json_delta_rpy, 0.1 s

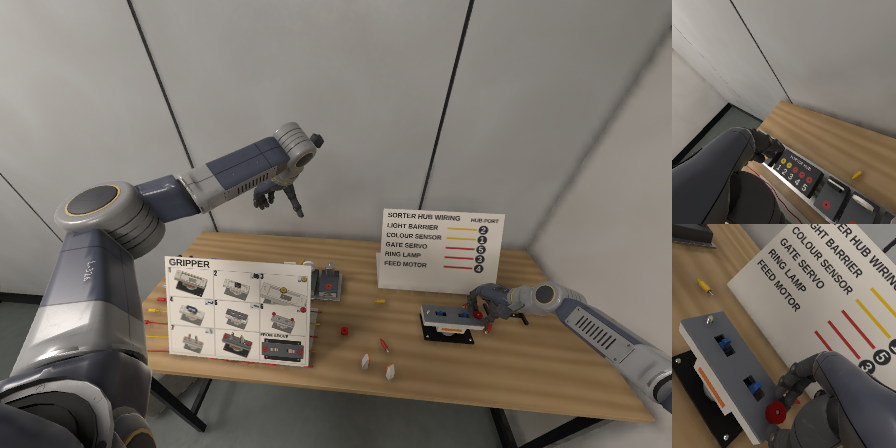R 622 -308 100, -1 -1 -100, 86 50 -1, 28, tips 15 25 124, 24 69 126, 6 68 125, -10 40 66, -21 39 60. L 636 284 384, 13 -8 -99, -36 -93 3, 96, tips 15 12 123, 21 -106 124, 4 -106 125, -13 -107 122, -28 -104 102. Base. Camera 120 19 755, 77 18 -61, 22 -98 0

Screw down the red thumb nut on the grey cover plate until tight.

{"right": {"position": {"x": -0.4, "y": 0.4, "z": 0.3}, "rotation": {"roll": 0.0, "pitch": 0.1, "yaw": 4.8}}}
